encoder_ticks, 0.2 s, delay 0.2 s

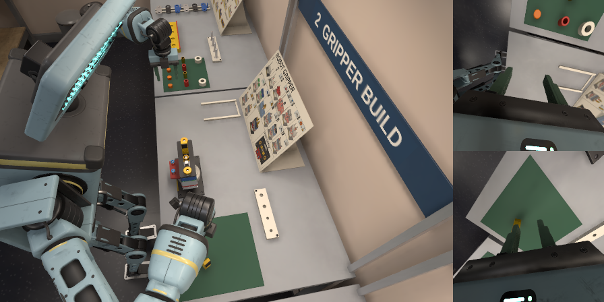R joints 119 65 -99 128 -89 86 95, 382 -283 119, 0 0 -100, 54 84 0, 36. L joints 127 89 -97 132 -84 96 -47, 328 398 169, 1 -1 -100, 100 0 1, 64. Torso joints 449. Base. Camera 384 -565 971, 13 56 -82, 98 -18 3
3400,2791,918,3508,1032,3025,3131,36,3498,3065,947,3547,1096,3143,1509,64,449,0,0,2048

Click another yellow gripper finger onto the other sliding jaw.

3359,2876,905,3474,987,2999,3306,36,3499,3066,948,3547,1096,3145,1508,64,448,0,0,2048
